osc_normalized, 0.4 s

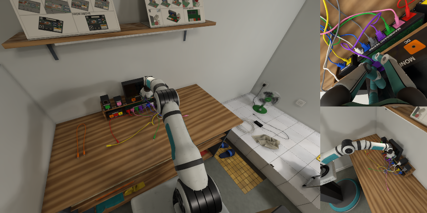R 867 -82 153, 37 4 -93, 93 0 37, 36, tips 0 28 100, 9 -5 148, 19 15 147, -15 21 146, -10 -5 147. Base. Camera 19 152 866, 67 -30 -68, -41 -91 0

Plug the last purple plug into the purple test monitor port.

[-0.004, 0.008, -0.002, 0.018, -0.123, 0.003, 0.58, 0.000, 0.000, 0.000, 0.000, 0.000, 0.000, 0.000, 0.000, 0.000, 0.000, 0.000, 0.000, 0.002, 0.009, 0.000, 0.000, 0.000, 0.000]
